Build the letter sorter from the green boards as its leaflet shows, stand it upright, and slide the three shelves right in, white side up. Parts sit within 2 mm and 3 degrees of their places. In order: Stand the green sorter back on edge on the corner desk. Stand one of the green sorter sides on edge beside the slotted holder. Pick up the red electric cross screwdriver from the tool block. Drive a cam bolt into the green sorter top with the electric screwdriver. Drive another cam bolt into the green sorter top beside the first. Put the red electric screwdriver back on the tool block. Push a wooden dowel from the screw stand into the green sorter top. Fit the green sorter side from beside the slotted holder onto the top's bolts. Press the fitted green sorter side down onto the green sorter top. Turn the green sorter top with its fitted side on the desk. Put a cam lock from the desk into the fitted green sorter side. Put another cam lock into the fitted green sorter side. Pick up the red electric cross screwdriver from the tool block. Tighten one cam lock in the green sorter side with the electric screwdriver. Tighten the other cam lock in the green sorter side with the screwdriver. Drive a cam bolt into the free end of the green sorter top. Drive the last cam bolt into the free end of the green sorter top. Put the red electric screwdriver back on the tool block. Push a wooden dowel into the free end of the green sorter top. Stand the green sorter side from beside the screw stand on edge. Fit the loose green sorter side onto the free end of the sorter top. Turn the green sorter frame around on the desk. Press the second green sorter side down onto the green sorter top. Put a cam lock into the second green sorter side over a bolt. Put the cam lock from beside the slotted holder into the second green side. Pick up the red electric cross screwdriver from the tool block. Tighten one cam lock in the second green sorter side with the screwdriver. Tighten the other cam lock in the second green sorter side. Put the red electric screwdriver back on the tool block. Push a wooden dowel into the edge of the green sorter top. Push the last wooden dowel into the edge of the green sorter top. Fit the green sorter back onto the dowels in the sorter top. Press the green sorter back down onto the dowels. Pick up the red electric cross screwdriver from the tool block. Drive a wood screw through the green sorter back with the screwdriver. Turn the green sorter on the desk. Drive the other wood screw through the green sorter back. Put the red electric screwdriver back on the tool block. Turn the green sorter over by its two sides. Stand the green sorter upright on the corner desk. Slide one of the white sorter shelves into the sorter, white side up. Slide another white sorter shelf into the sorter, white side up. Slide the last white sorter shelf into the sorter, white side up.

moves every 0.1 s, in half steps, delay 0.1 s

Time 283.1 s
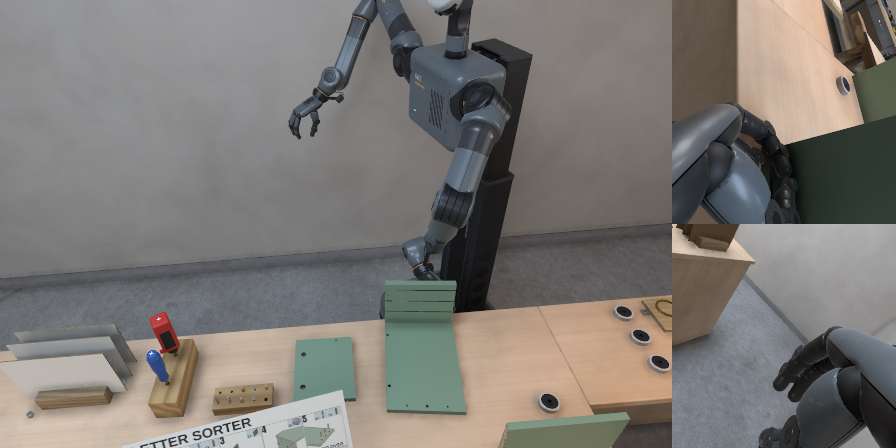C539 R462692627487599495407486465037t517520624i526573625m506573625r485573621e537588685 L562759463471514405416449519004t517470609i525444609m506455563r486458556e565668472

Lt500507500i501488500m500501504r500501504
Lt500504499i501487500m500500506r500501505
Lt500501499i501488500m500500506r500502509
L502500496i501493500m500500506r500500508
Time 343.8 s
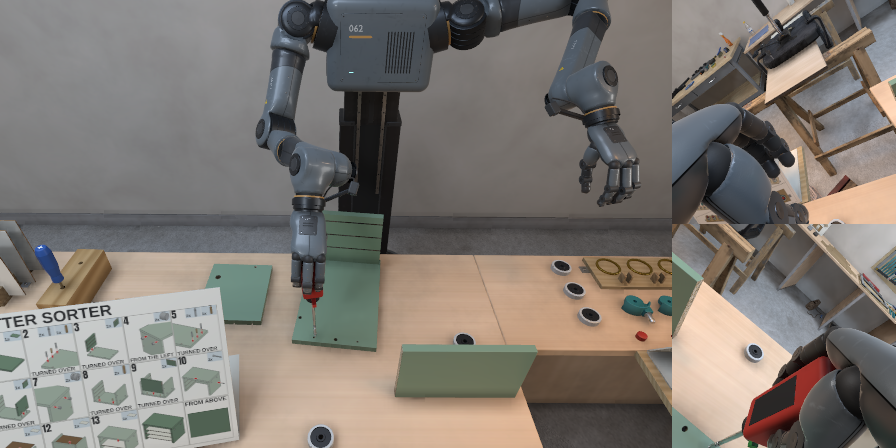C538 R491652401495600495500495400035t509521622i526570624m506575624r486563620e462629510 L635622432503599490475511596036t517479624i526427625m506427624r485426621e656550543

R501502502r500499500
R501504502r500495499
R500504500
R500504500r500501500
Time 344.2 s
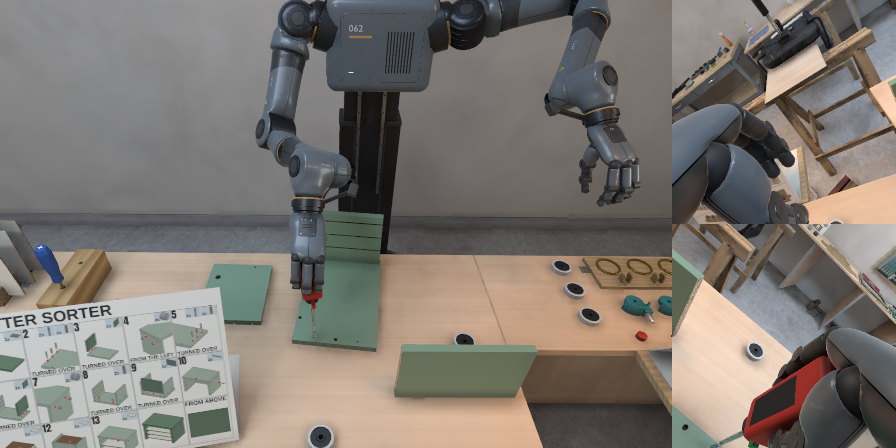C538 R491653401495600495500495400035t508521622i526570624m506575624r486562620e462629510 L635622432503599489475511596036t517479624i526427625m506427624r485426621e656550543

R500498503i498471489r500506501
hold
R499498498t513546480r500498500
Rr500494498
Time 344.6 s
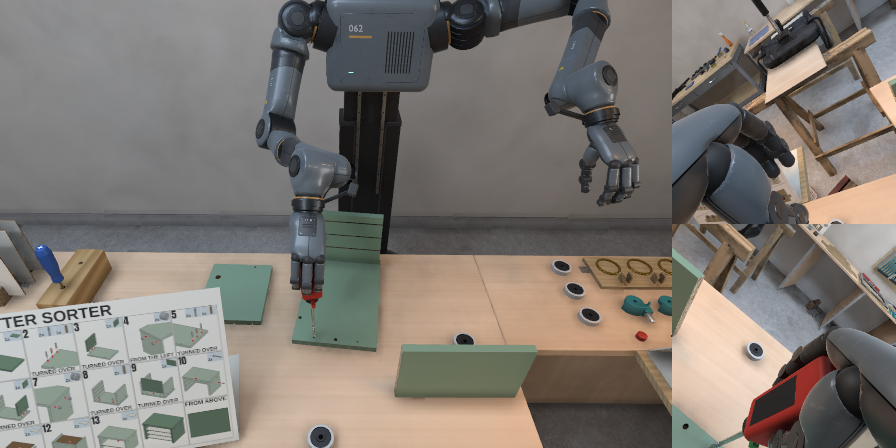C538 R491653401495600495500495400035t508521622i526570624m506575624r486567621e462629510 L635622432503599490475511596036t517479624i526427625m506427624r485426621e656550543

hold
Rr500500501
R501496502
hold
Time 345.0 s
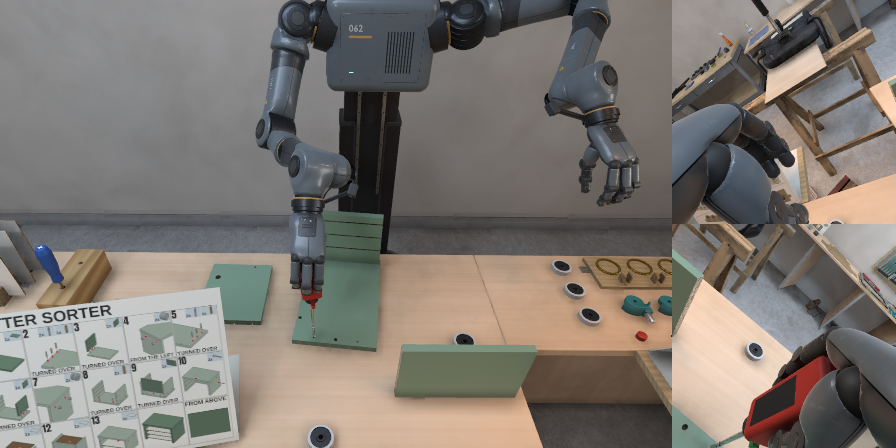C538 R491653401495600495500495400035t508521622i526570624m506575624r486564621e462629510 L635622432503599490475511596036t517479624i526427625m506427624r485426621e656550543

R504496502r500504500
R504498502
R501500502
R500502500t513546480r500493498
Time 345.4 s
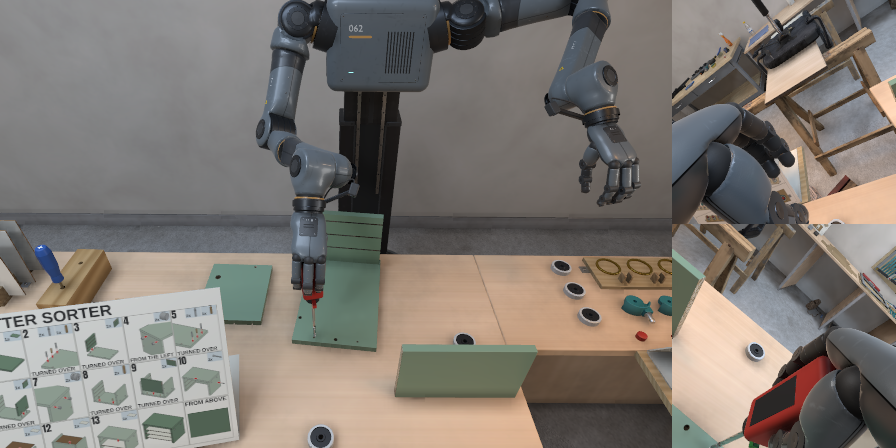C538 R491653401495600495500495400035t508521622i526570624m506575624r486567621e462629510 L635622432503599490475511596036t517479624i526427625m506427624r485426621e656550543

R500504500
R500498500
Rt513546480r500504501
hold
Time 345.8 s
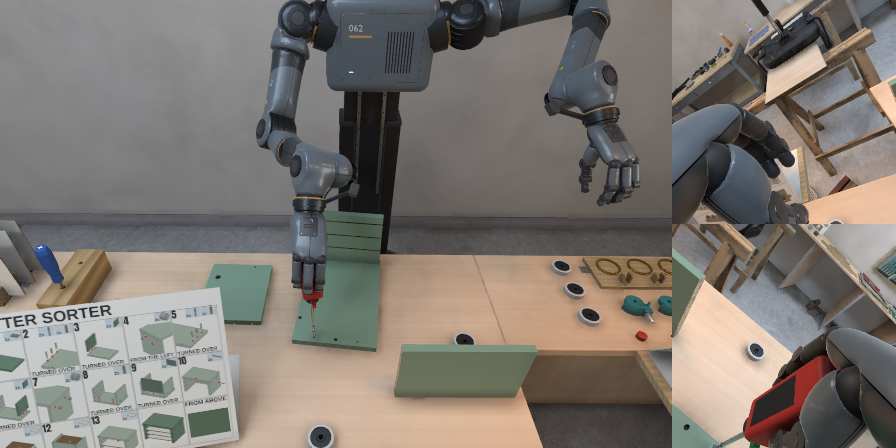C538 R491653401495600495500495400035t508521622i526570624m506575624r486563620e462629510 L635622432503599489475511596036t517479624i526427625m506427624r485426621e656550543

hold
Rr500497499
Rr500494498
hold
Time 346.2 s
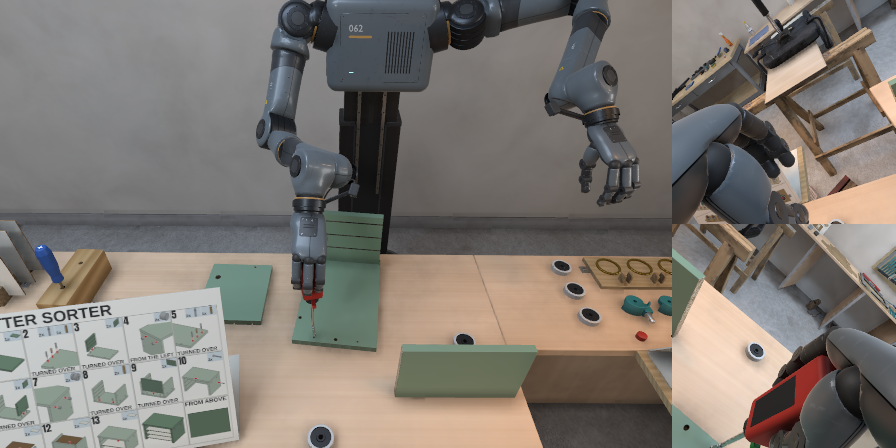C538 R491653401495600495500495400035t507521622i526570624m506575624r486563620e462629510 L635622432503599489475511596036t517479624i526427625m506427624r485426621e656550543

R503496500r500500501
R504496499
R504498499r500503501
R502500499r500504501
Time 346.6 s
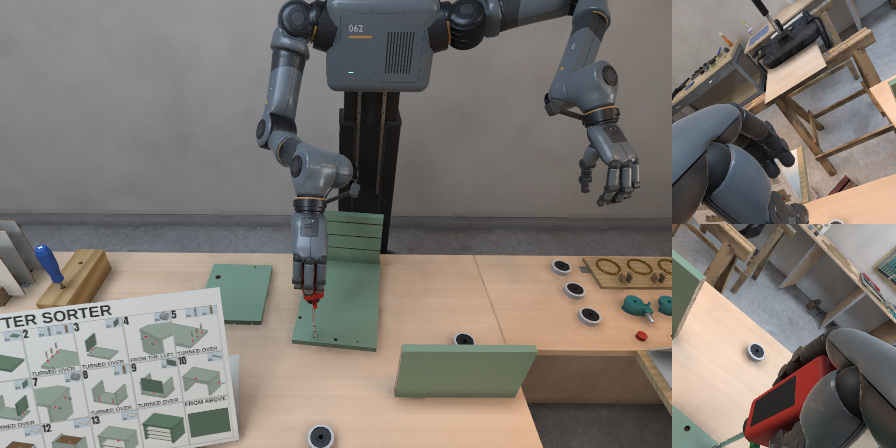C538 R492653401495600495500495400035t507521622i526570624m506575624r486564621e463629510 L635622432503599490475511596036t517479624i526427625m506427624r485426621e656550543

R500502500
R498504501r500499500
R500508503r500496499
R500498500
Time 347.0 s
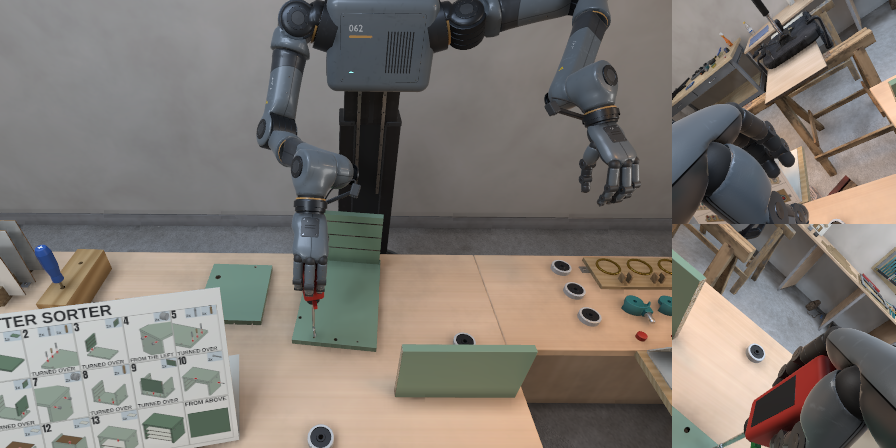C538 R492654401495600495500495400034t507521622i526570624m506575624r486566621e463629510 L635622432503599489475511596036t517479624i526427625m506427624r485426621e656550543

R500496500r500501500
Rr500503500
hold
Rr500497499
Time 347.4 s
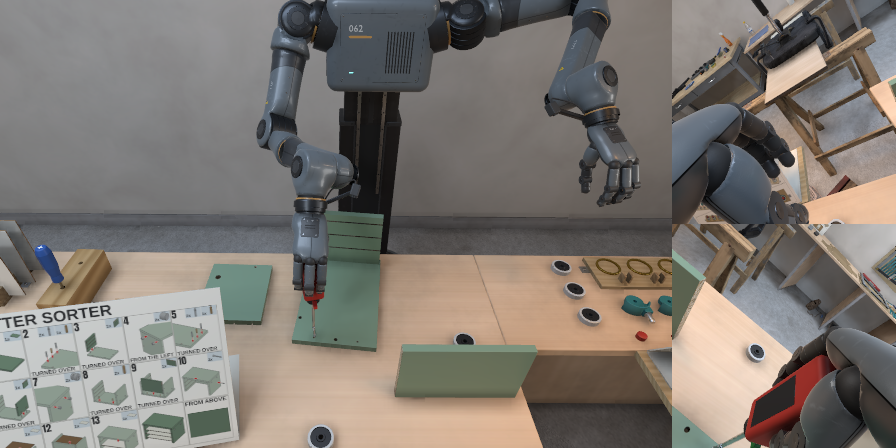C538 R492653401495600495500495400034t507521622i526570624m506575624r486567621e463629510 L635622432503599490475511596036t517479624i526427625m506427624r485426621e656550543

Rt514546480r500494498
hold
R501496502i498471488r500499500
Rr500501501
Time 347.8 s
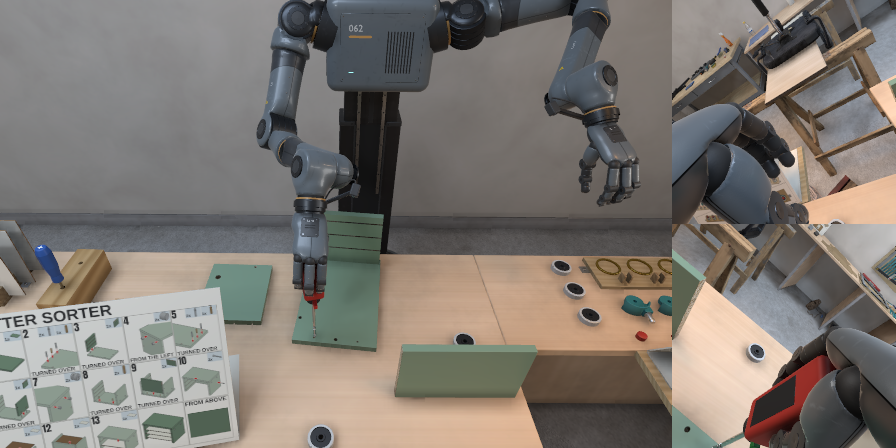C538 R492653401495600495500495400035t508521622i526570624m506575624r486563620e463629510 L635622432503599490475511596036t517479624i526427625m506427624r485426621e656550543

R501498502
R501502502r500503501
R501504502
R500498500
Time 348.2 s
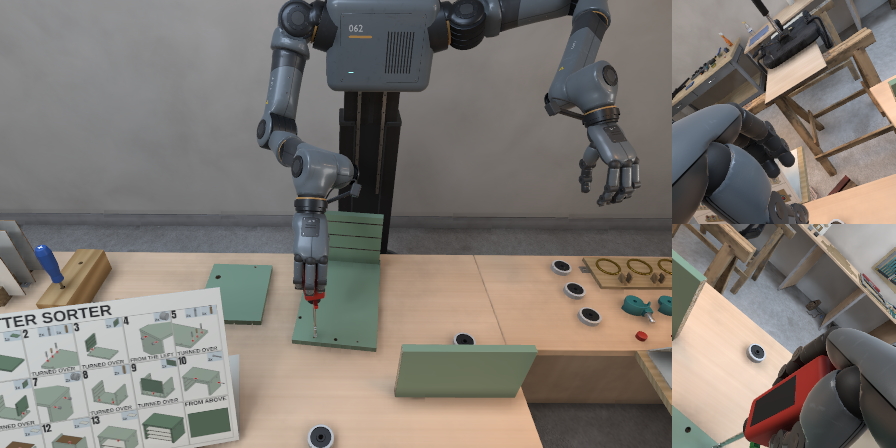C538 R492653401495600495500495400035t507521622i526570624m506575624r486565621e463629510 L635622432503599489475511596036t517479624i526427625m506427624r485426621e656550543

Rr500498499
hold
hold
hold
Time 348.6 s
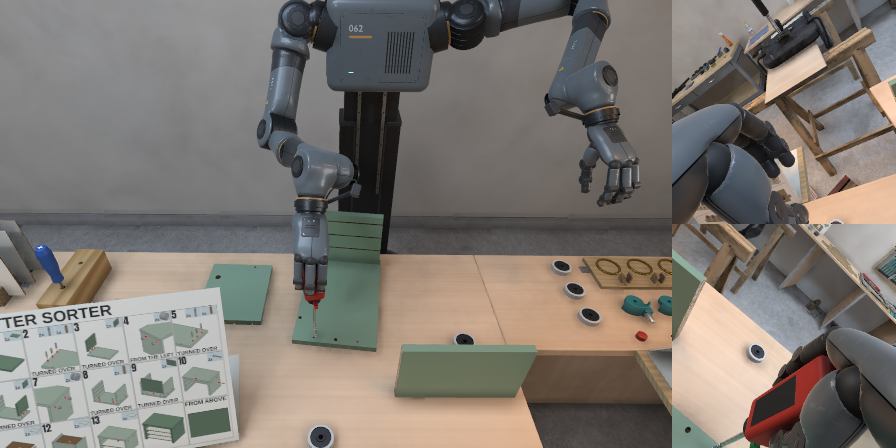C538 R492653401495600495500495400035t507521622i526570624m506575624r486565620e463629510 L635622432503599490475511596036t517479624i526427625m506427624r485426621e656550543

hold
hold
R498496501
R496496501
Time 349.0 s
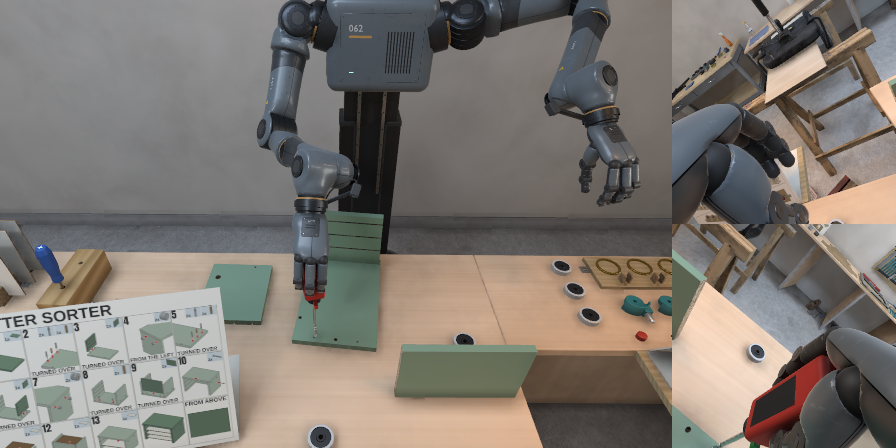C538 R492653401495600495500495400035t507521622i526570624m506575624r486564620e463629510 L635622432503599490475511596036t517479624i526427625m506427624r485426621e656550543

hold
R500498500
R500502500
R501502502
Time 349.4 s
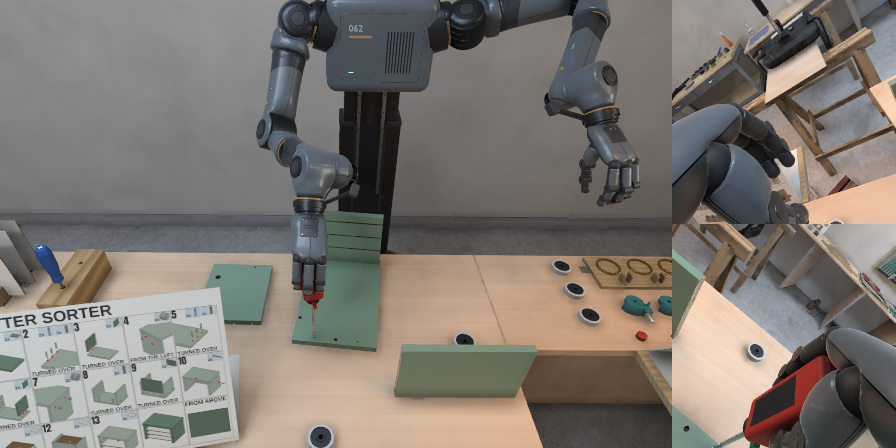C538 R492654401495600495500495400035t507521622i526570624m506575624r486564620e463629510 L635622432503599489475511596036t517479624i526427625m506427624r485426621e656550543

R501504502
R500502500
R500498500
hold
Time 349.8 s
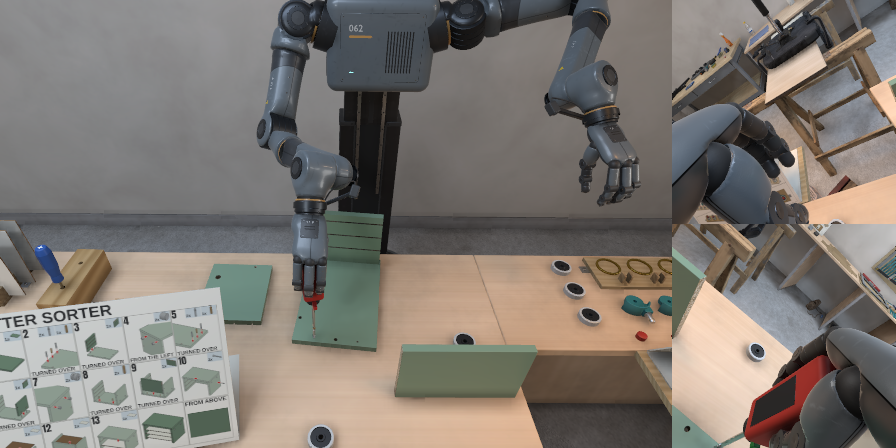C538 R492654401495600495500495400035t507521622i526570624m506575624r486564620e463629510 L635622432503599489475511596036t517479624i526427625m506427624r485426621e656550543

R500498500
hold
hold
hold
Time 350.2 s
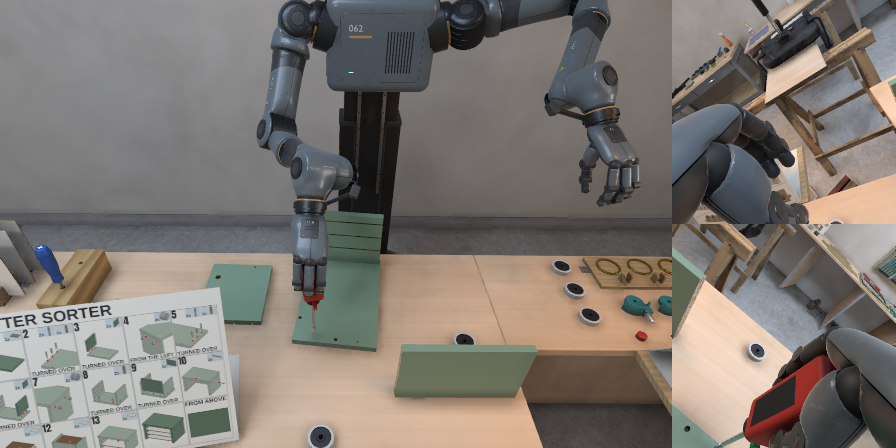C538 R492654401495600495500495400035t507521622i526570624m506575624r486564620e463629510 L635622432503599489475511596036t517479624i526427625m506427624r485426621e656550543

hold
R498500501
R498504501
R498508501
R501510502
hold
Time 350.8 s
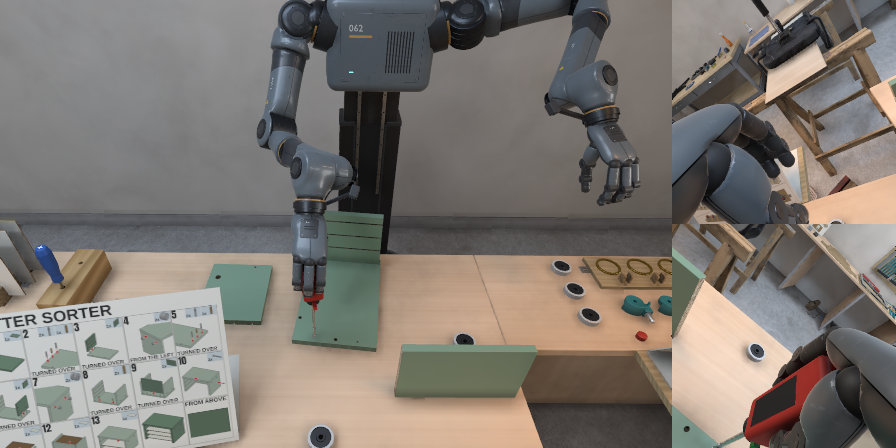C538 R492654401495600494500494400034t507521622i526570624m506575624r486564620e463629510 L635622432503599489475511596036t517479624i526427625m506427624r485426621e656550543

hold
R497512500
hold
hold
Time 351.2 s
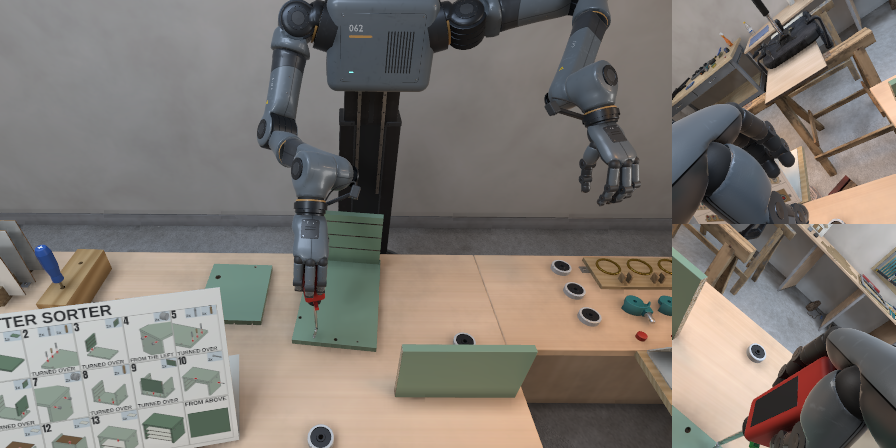C538 R492654401495600494500494400034t507521622i526570624m506575624r486564620e463629510 L636622432503599489475511596036t517479624i526427625m506427624r485426621e656550543

hold
hold
hold
hold
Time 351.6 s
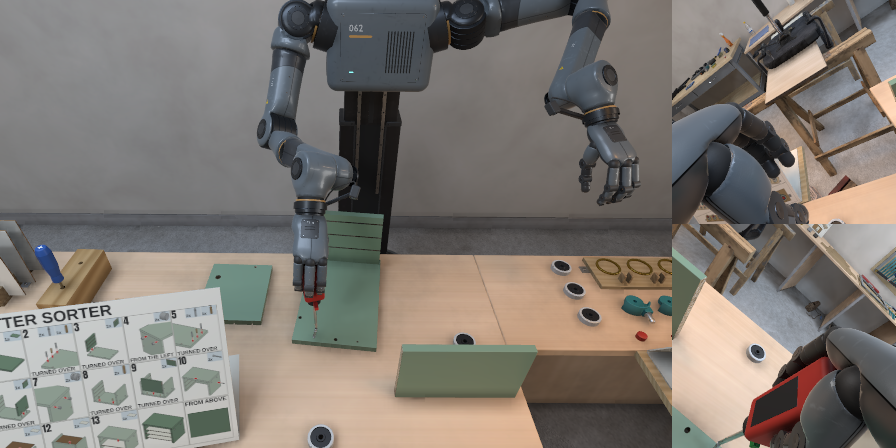C538 R492654401495600494500494400034t507521622i526570624m506575624r486564620e463629510 L636622432503599489475511596036t517479624i526427625m506427624r485426621e656550543

hold
hold
hold
hold
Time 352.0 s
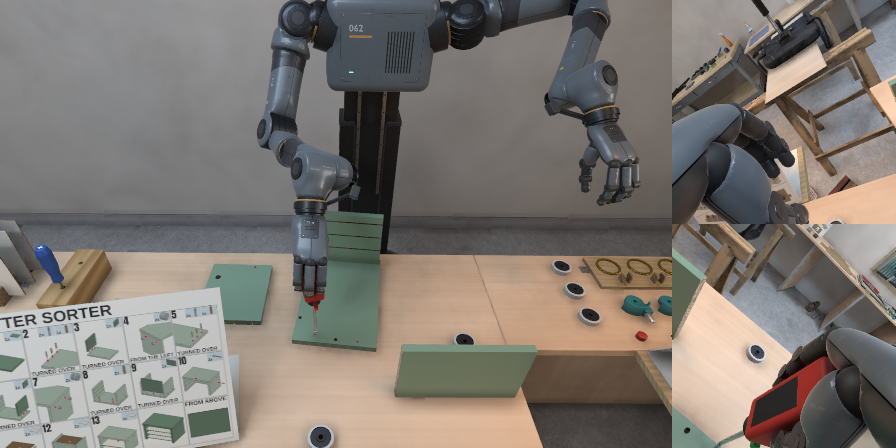C538 R492654401495600494500494400034t507521622i526569624m506575624r486564620e463629510 L635622432503599489475511596036t517479624i526427625m506427624r485426621e656550543

hold
Rt516546480r500499500
hold
R498510501
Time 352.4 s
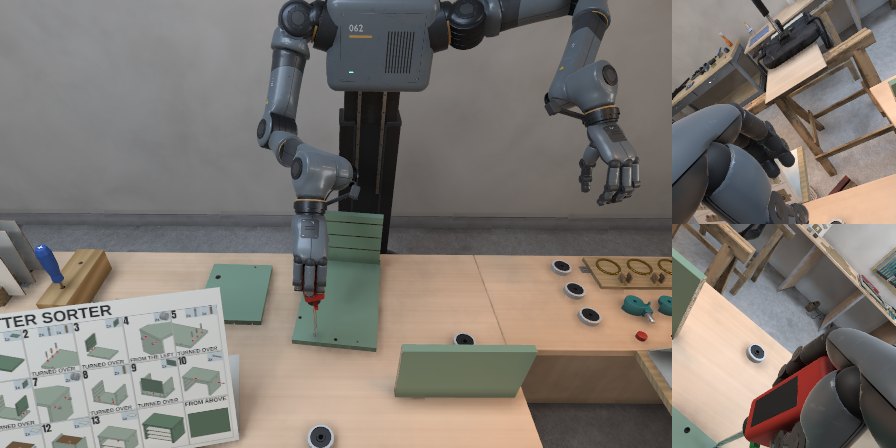C538 R492654401495600494500494400035t508521622i526570624m506575624r486564620e463629510 L636622432503599489475511596036t517479624i526427625m506427624r485426621e656550543

R498508501r500501501
R498506501
R498504501r500503501
R498500501
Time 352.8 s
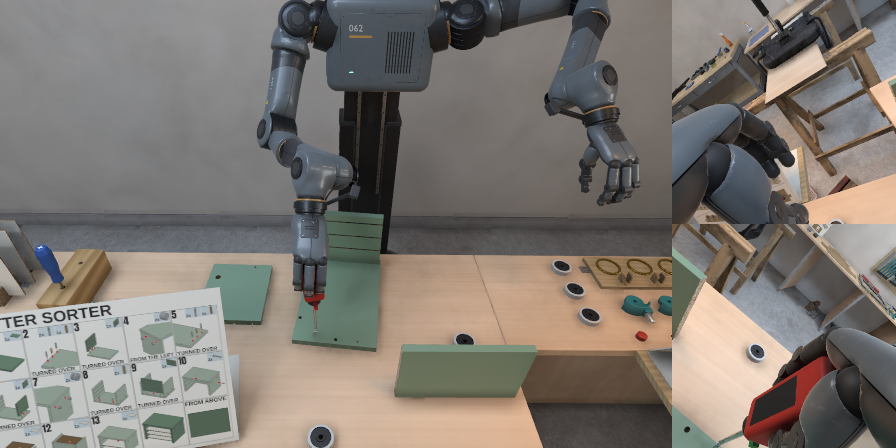C538 R492654401495600494500494400035t509521622i526570624m506575624r486565621e463629510 L635622432503599489475511596036t517479624i526427625m506427624r485426621e656550543

R500496500
R499492498t513546480r500498499
R500490500r500496499
hold
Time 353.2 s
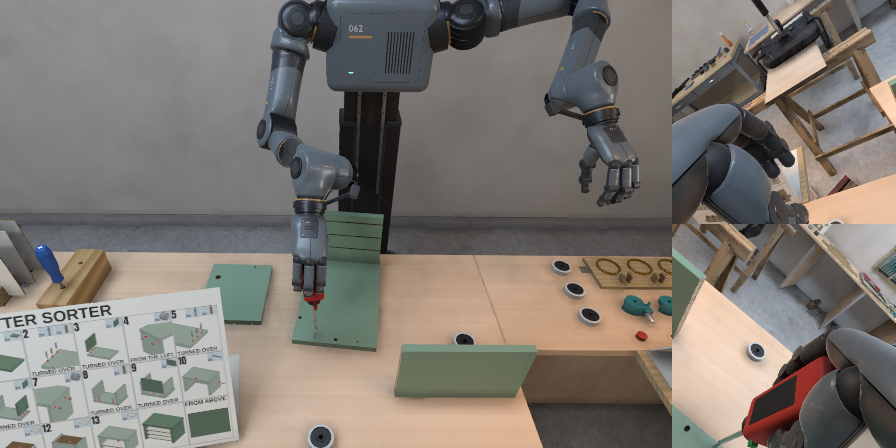C538 R492654401495600495500495400035t509521622i526570624m506575624r486566621e463629510 L635622432503599490475511596036t517479624i526427625m506427624r485426621e656550543

R501494502
Rr500503501
hold
R500496500
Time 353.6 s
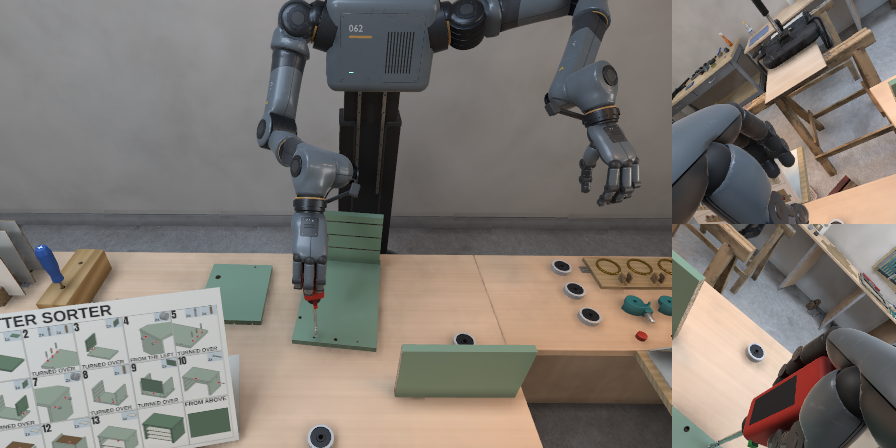C538 R492653401495600495500495400035t509521622i526570624m506575624r486566621e463629510 L635622432503599489475511596036t517479624i526427625m506427624r485426621e656550543

R499494498500502503500
R498492497501502504500t512546480m500485496r500499499
hold
Rr500498499
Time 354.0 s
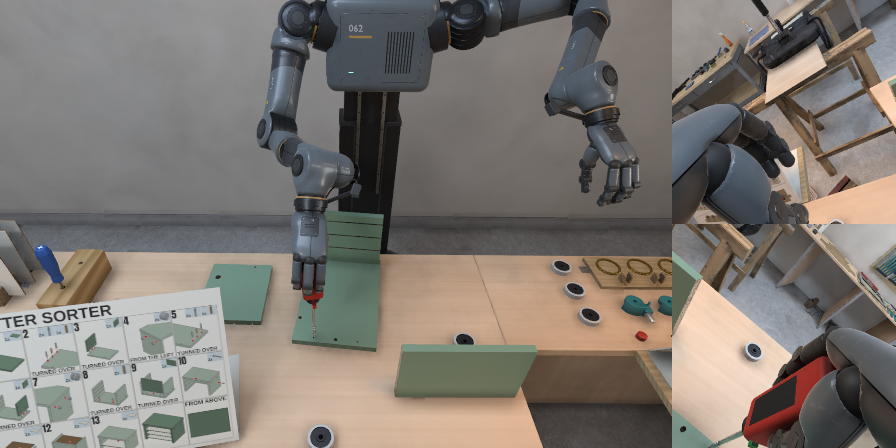C538 R491652400493600495499495400035t508521622i526570624m506575625r486566621e463628509 L635622432503599489475511596036t517479624i526427625m506427624r485426621e656550543

R498496501r500496499
hold
Rm500484495r500499500
Rr500503501
R501498502
R501500502
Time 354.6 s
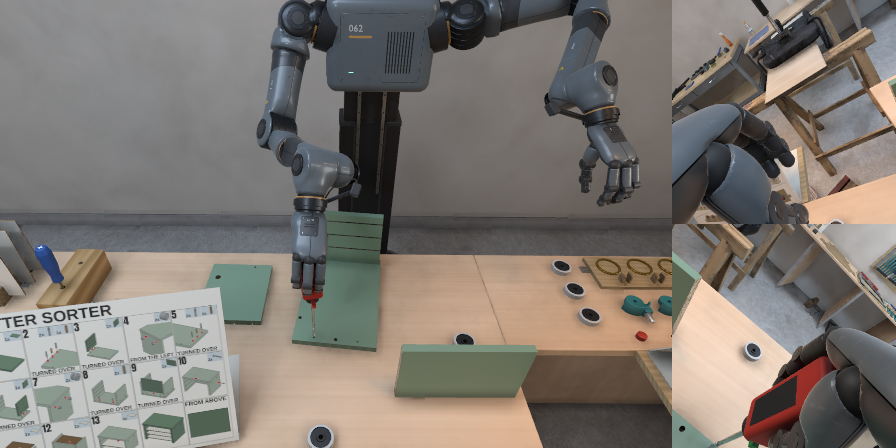C538 R491652400493600495499495400035t508521622i526570624m506575625r486565621e463628509 L635622432503599490475511596036t517479624i526427625m506427624r485426621e656550543

R501502502m500485495r500498499
R500502503
R500502503
R501502502
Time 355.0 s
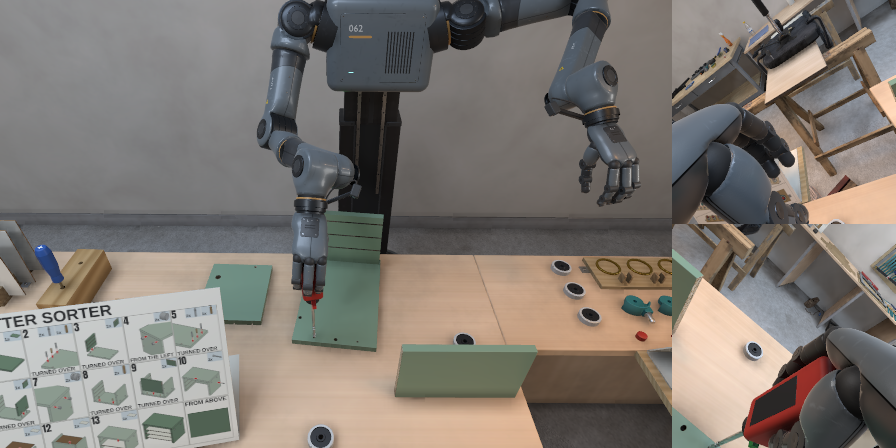C538 R491653400493600495499495400035t508521622i526570624m506575625r486565620e463628509 L635622432503599490475511596036t517479624i526427625m506427624r485426621e656550543

R500504500
R500504500
R501502502
R500504503
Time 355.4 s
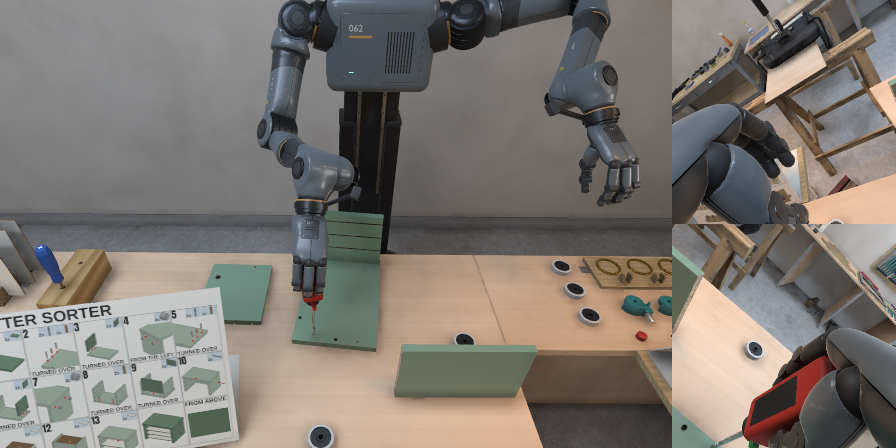C538 R492654400493600495499495400035t508521622i526570624m506575625r486565620e463628509 L635622432503599489475511596036t517479624i526427625m506427624r485426621e656550543

R498506501
R500498500
hold
hold
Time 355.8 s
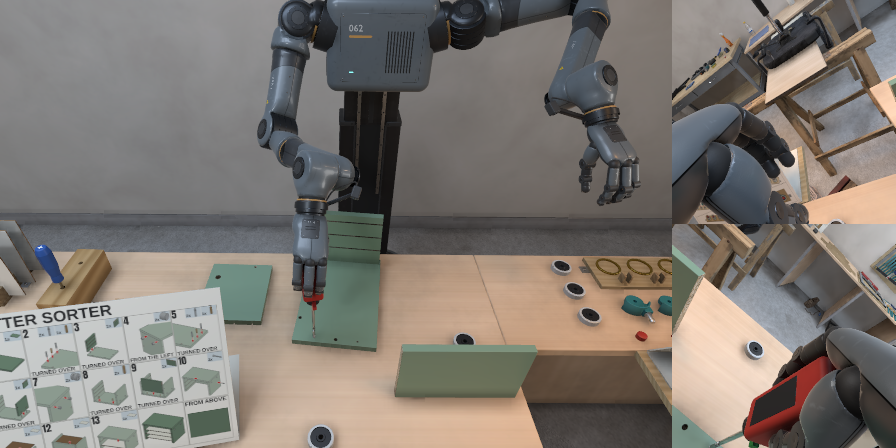C538 R492654400493600495499495400035t508521622i526570624m506575625r486565620e463628509 L635622432503599489475511596036t517479624i526427625m506427624r485426621e656550543

hold
hold
hold
R498500501
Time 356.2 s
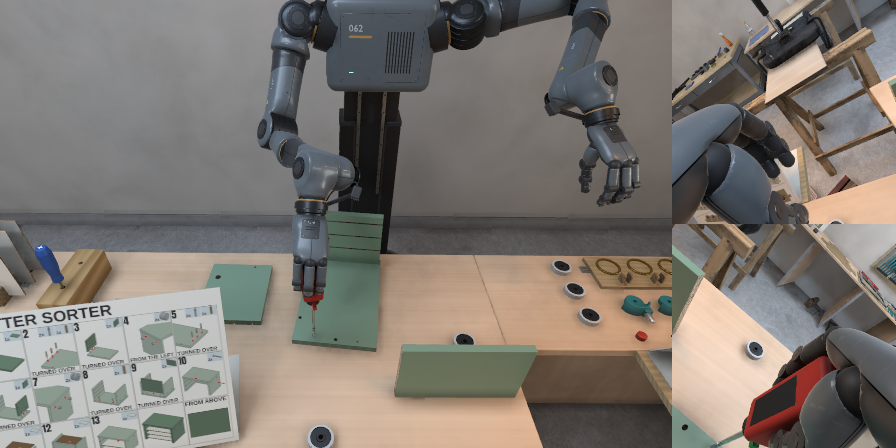C538 R492654401493600495499495400035t508521622i526570624m506575625r486565620e463628509 L635622432503599489475511596036t517479624i526427625m506427624r485426621e656550543

R498504501
R498506501
R498508501
R500510500
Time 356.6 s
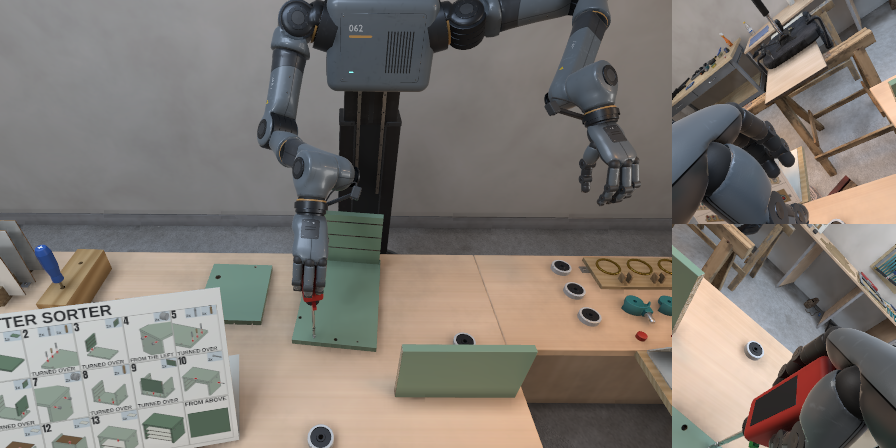C538 R491654401493600495499495400035t508521622i526570624m506575625r486565620e463628509 L635622432503599489475511596036t517479624i526427625m506427624r485426621e656550543

hold
R498512501
R498512501
hold
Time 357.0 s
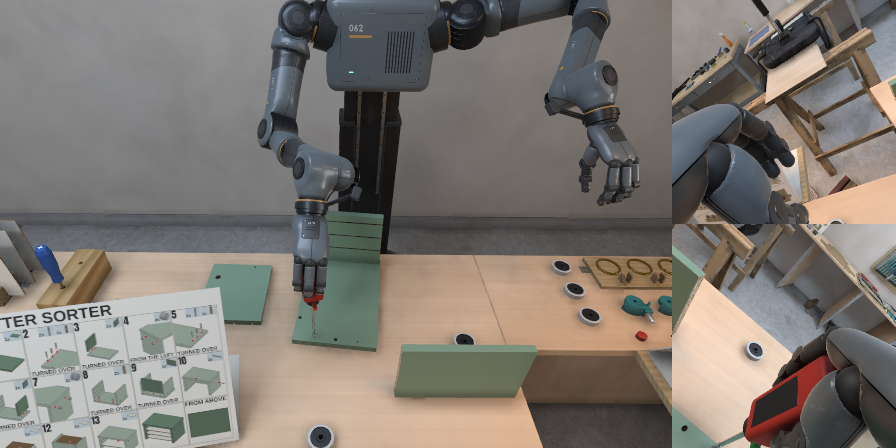C538 R492654400493600495500495400034t506522622i526570624m506575625r486565620e463629509 L636622432503599489475511596036t517479624i526427625m506427624r485426621e656550543

hold
hold
hold
Rm500483495
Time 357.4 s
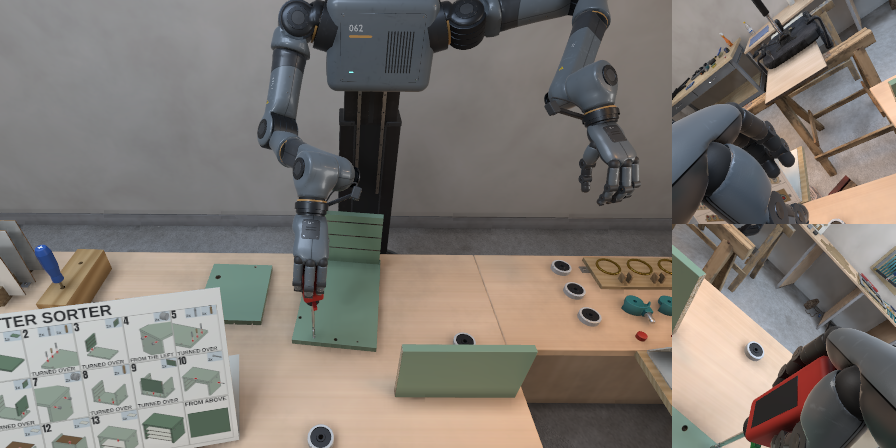C538 R492654400493600495500495400034t506522622i526570624m506575625r486565620e463629509 L635622432503599489475511596036t517479624i526427625m506427624r485426621e656550543

hold
hold
hold
hold
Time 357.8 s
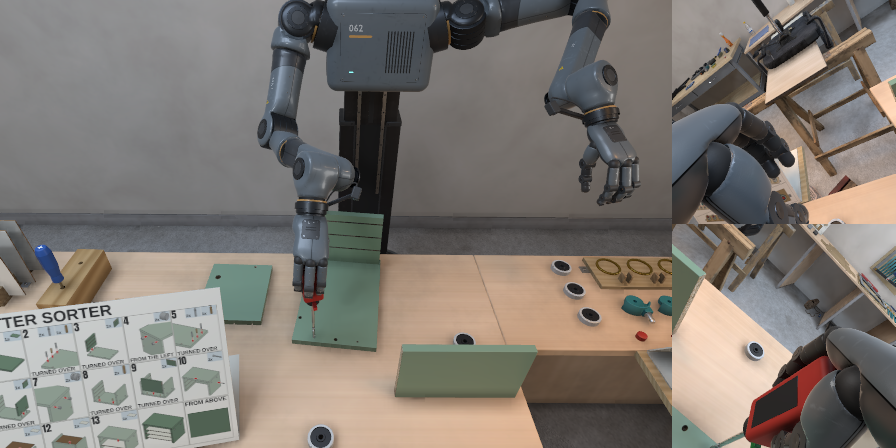C538 R492654400493600495500495400034t506522622i526569624m506575625r486565620e463629509 L635622432503599489475511596036t517479624i526427625m506427624r485426621e656550543

hold
hold
R498516501
R498522501t516546480m500483494r500499500
